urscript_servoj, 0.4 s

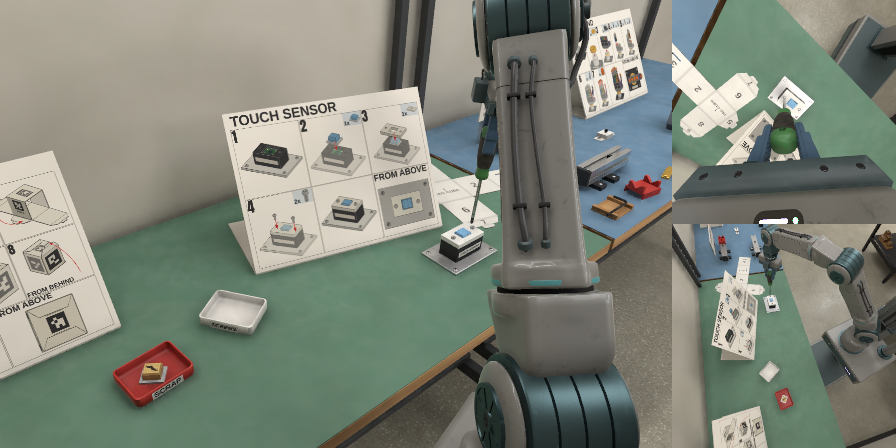R joints 47 36 -24 72 17 75 77, 354 -515 234, 4 2 -100, -52 85 0, 31. Torso joints 460. Base. Camera 29 373 636, 50 -67 -54, -79 -61 2
servoj([0.8219, 0.6320, -0.4148, 1.2627, 0.2966, 1.3028, 1.3515])
rq_move(182)
set_torso([0.460])
set_base([0.000, 0.000, 0.0000])

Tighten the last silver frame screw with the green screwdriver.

servoj([0.9267, 0.6275, -0.2340, 1.2301, 0.1759, 1.3270, 0.5353])
rq_move(196)
set_base([0.000, 0.000, 0.0003])
